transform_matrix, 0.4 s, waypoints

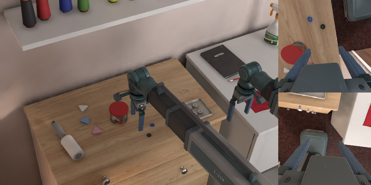R 479 -149 984, 0 1 -100, 4 -100 0, 80. L 634 239 984, 1 0 -100, -99 13 -1, 80. Camera -419 817 2321, 62 -35 -70, -46 -89 3
right matrix: 0.999 0.042 0.005 0.479 0.042 -0.999 0.005 -0.149 0.005 -0.005 -1.000 0.984; gripper: 0.080
left matrix: -0.134 -0.991 0.014 0.634 -0.991 0.134 -0.003 0.239 0.001 -0.014 -1.000 0.984; gripper: 0.080

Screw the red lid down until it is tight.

right matrix: 0.999 0.042 0.004 0.479 0.042 -0.999 0.005 -0.149 0.004 -0.005 -1.000 0.984
left matrix: -0.133 -0.991 0.010 0.629 -0.991 0.133 -0.003 0.239 0.002 -0.011 -1.000 0.983
